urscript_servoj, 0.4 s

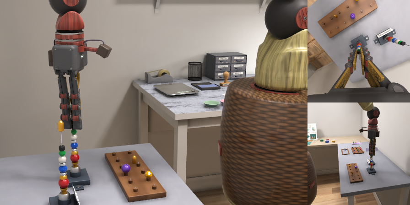R joints -22 21 26 90 0 42 30, 574 223 154, 0 0 -100, 13 99 -1, 9. Torso joints 252. Camera 357 1159 449, 3 -97 -26, -100 -3 1
servoj([-0.3886, 0.3742, 0.4522, 1.5777, -0.0029, 0.7375, 0.5202])
rq_move(237)
set_torso([0.252])

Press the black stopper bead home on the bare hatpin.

servoj([-0.3887, 0.3885, 0.4645, 1.5770, -0.0037, 0.7121, 0.5211])
rq_move(255)
